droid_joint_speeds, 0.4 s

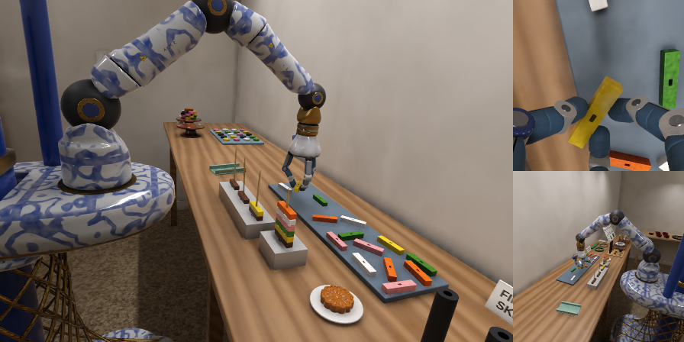R joints -6 43 -7 86 6 51 36, 588 10 79, -1 0 -100, 78 -62 -1, 19, tips 0 -19 147, 14 9 146, -14 9 146. Torso joints 527. Base. Camera 168 -730 383, 34 89 -31, 94 -33 7

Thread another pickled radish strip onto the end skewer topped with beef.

[-0.11, -0.65, 0.16, 0.50, -0.17, 0.15, -0.43, 0.97, 0.000, 0.000, 0.000, 0.000, 0.000, 0.000, 0.000, 0.000, 0.000, 0.000, 0.000, 0.000, 0.000]
